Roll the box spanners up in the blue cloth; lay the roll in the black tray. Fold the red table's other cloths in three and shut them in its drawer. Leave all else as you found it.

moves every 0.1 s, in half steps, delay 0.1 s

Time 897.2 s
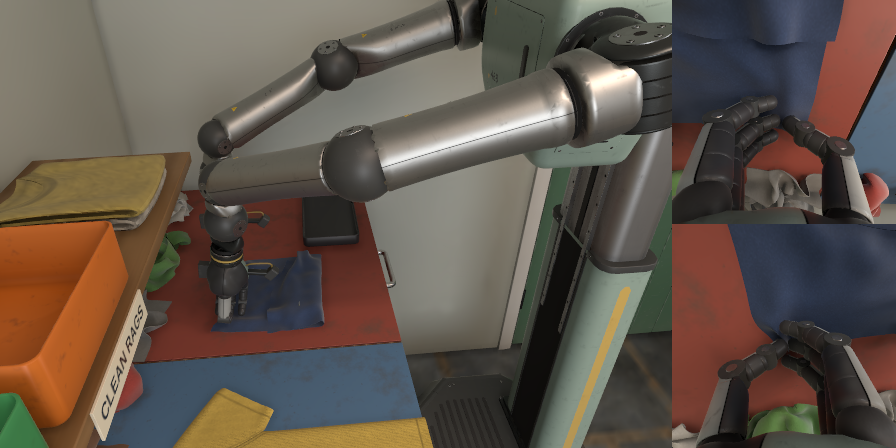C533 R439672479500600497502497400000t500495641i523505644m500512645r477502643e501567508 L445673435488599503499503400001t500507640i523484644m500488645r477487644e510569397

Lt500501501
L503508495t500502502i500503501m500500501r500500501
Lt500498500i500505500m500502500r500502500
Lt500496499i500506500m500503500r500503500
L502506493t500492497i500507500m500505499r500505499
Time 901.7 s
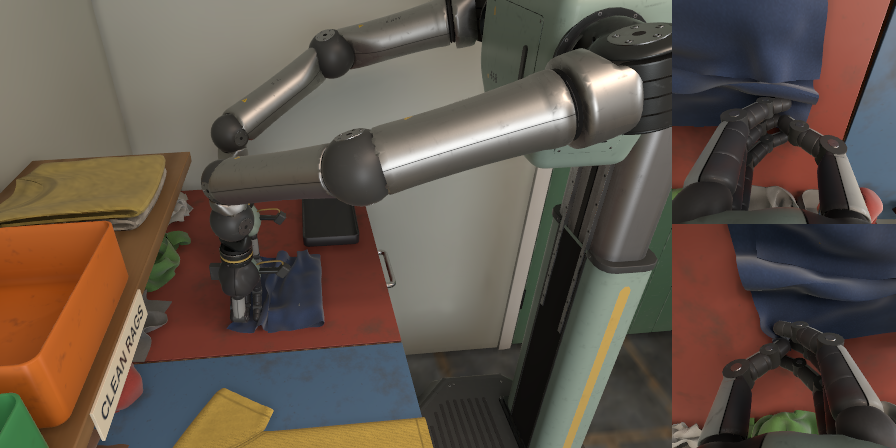C533 R448670479500600500502500400000t500498642i523498643m500513648r477498643e500565521 L454673435498600502498502400000t500502641i523498643m500490647r477500643e510569395

Li500501500
L504498499500500500500
hold
Lr500501500
Lt500492496m500512495
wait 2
L504496499
L502492499501500502500
L502490499501500504500t500495498i500499500m500511496r500499501
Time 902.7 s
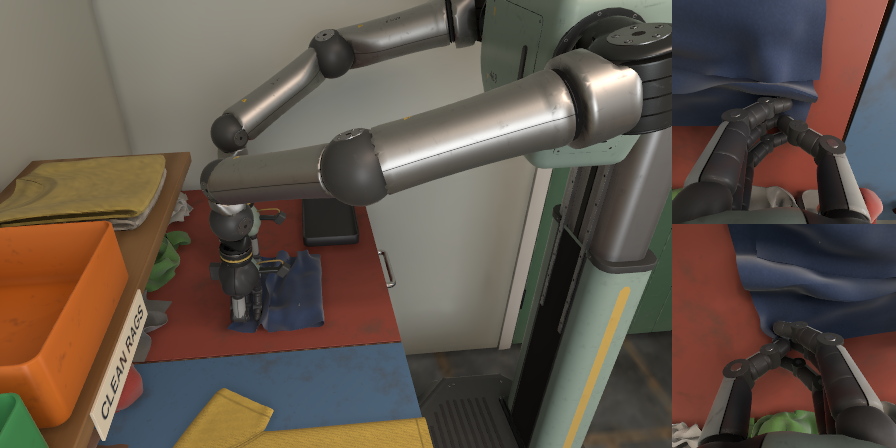C533 R448670479500600500502500400000t500498642i523498643m500513648r477497643e500565521 L454672434498600502498502400000t500501641i523499643m500490647r477501643e510569394

L502488499499500504500t500493497i500501500m500512496r500500501
L502488499t500495498i500499500m500510496r500499501
L502492499501498502500t500501501i500497502m500507498r500496502
L504494499t500510503i500491503m500500499r500490503
L504496499500500500500t500513503i500488503m500497499r500487502
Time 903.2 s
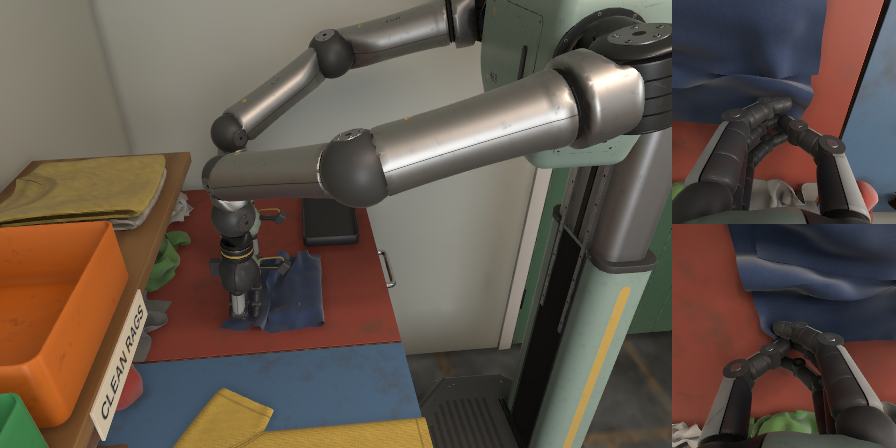C533 R448670479500600500502500400000t500498642i523498643m500513648r477497643e500565521 L453670434495600503499503400000t500502642i523498644m500490648r477499645e510568391

L502496499
hold
Li500498500
hold
Lt500503500i500498500m500498500r500498500
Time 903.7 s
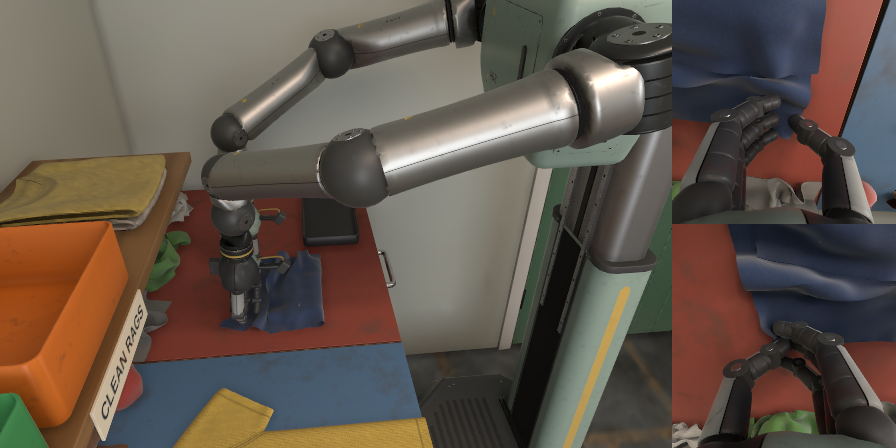C533 R448670479500600500502500400000t500498642i523498643m500513648r477497643e500565521 L453670434496600502499502400010t500514645i523487647m500487647r477487646e510568391

L504496499
Li500498500
Lt500501500
Lt500503500i500497500m500497500r500497500
L502496499
hold
Lt500501500m500499500
Lt500503500i500497500m500497500r500497500
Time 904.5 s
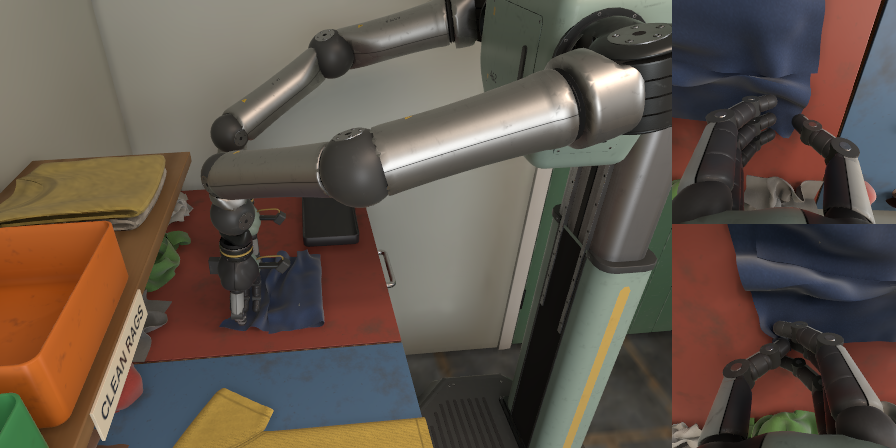C533 R448670479500600500502500400000t500498642i523498643m500513648r477497643e500565521 L453669434496600502499502400019t500519645i523483647m500483647r477483646e510568391

hold
hold
L504496499t500501500
Lt500503500i500498500m500498500r500498500
L501496497i500498500r500498500
hold
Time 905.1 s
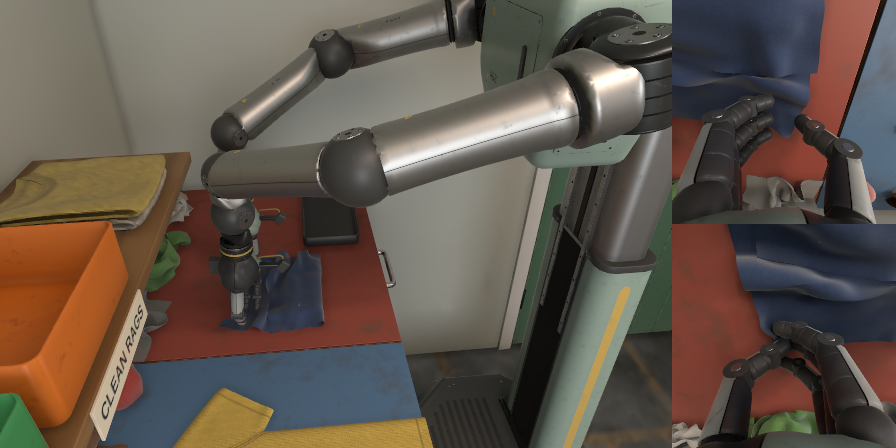C533 R448670479500600500502500400000t500498642i523498643m500513648r477497643e500565521 L453669434496600503499502400025t500522645i523479647m500479647r477479646e510568391

Lt500501500
Lt500501500i500498500m500498500r500498500
Lt500501500
Li500499500r500499500
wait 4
L501498502
L500498506500498500500
L499498509501498502500
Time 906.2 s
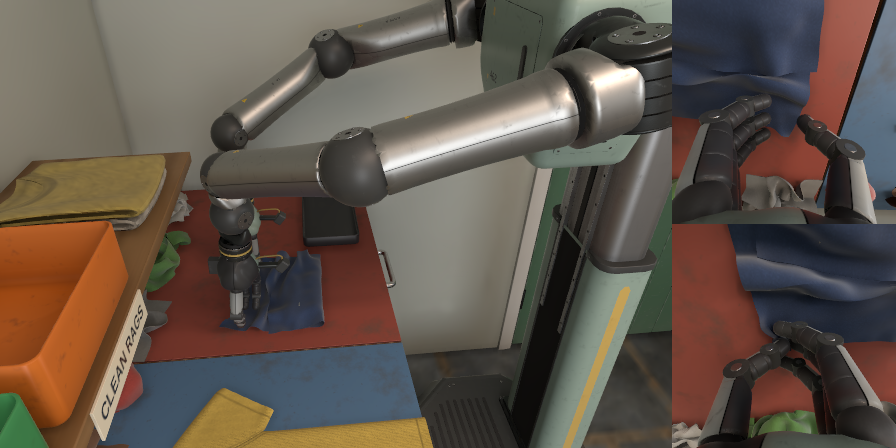C533 R448670479500600500502500400000t500498642i523498643m500513648r477497643e500565521 L453669434496600503499502400030t500524645i523477647m500477647r477477646e510568392

L497500509501496502500
L497500509501496502500
L497500511501496502500
L497500509501496502500
L498502507501496502500
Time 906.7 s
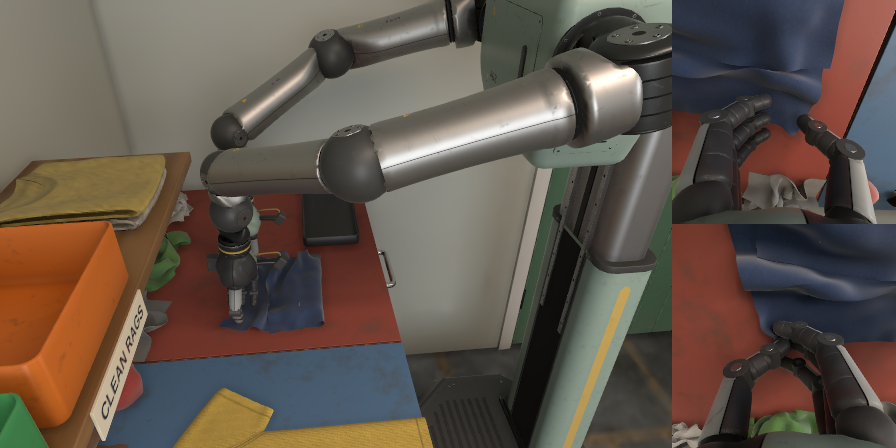C533 R448670479500600500502500400000t500498642i523498643m500513648r477497643e500565521 L451669438494600503502503400030t500524645i523477647m500477647r477477646e510568396

L500504506
L501506504
L503508501
L504506499
L504502499
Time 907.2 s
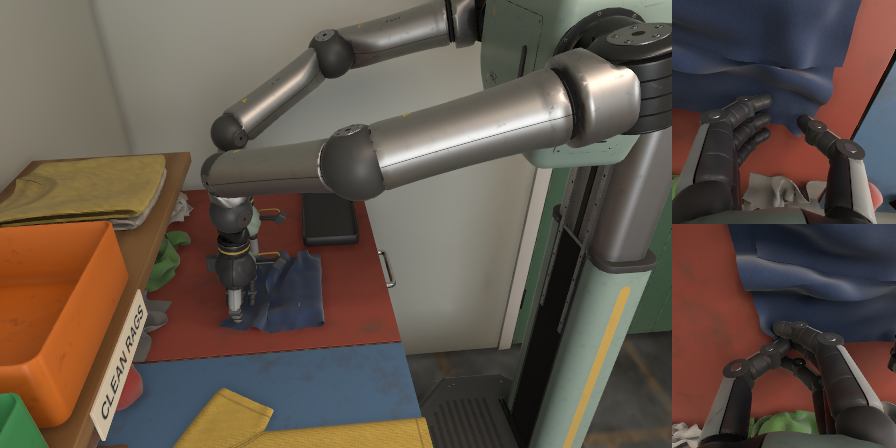C533 R448670479500600500502500400000t500498642i523498643m500513648r477497643e500565521 L450671439494600503504503400030t500524645i523477647m500477647r477477646e510569398

hold
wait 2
L504500499
L504504499
L504506499
L502506499
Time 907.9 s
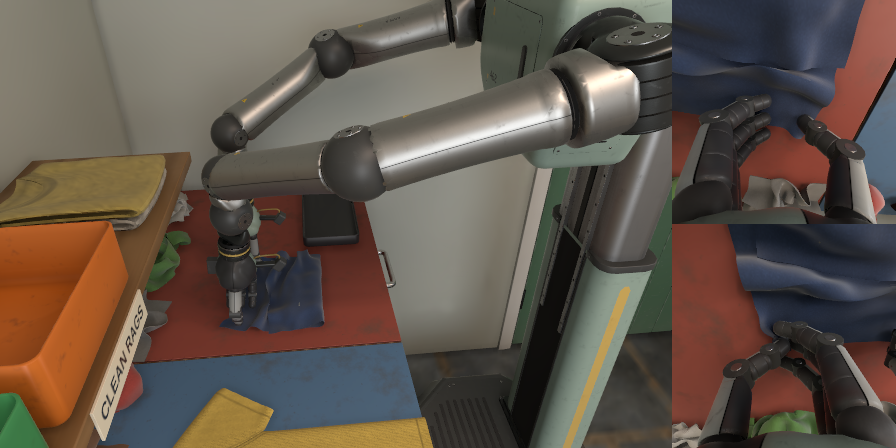C533 R448670479500600500502500400000t500498642i523498643m500513648r477497643e500565521 L450672439494600503504503400030t500524645i523477647m500477647r477477646e510570398

hold
hold
L503506497t500499500m500501499
Lt500494499i500503500m500504499r500503500
Lt500488496i500506498m500507498r500506498
